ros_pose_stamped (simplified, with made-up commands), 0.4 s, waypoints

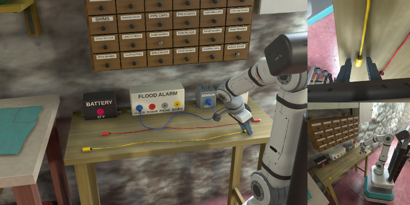R 302 -213 19, -16 -45 -88, 94 -35 1, 32. Base. Camera -293 785 694, 69 -58 -44, -66 -75 -3
pose: {position: {x: 0.3022, y: -0.2133, z: 0.0190}, orientation: {x: 0.797, y: 0.552, z: -0.201, w: 0.144}}
gripper: {position: 0.0321}
base: {forward: 0.0000, left: 0.0000, turn_left: 0.000}

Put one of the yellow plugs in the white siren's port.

pose: {position: {x: 0.3022, y: -0.2136, z: 0.0159}, orientation: {x: 0.796, y: 0.549, z: -0.206, w: 0.147}}
base: {forward: -0.0002, left: 0.0000, turn_left: 0.000}
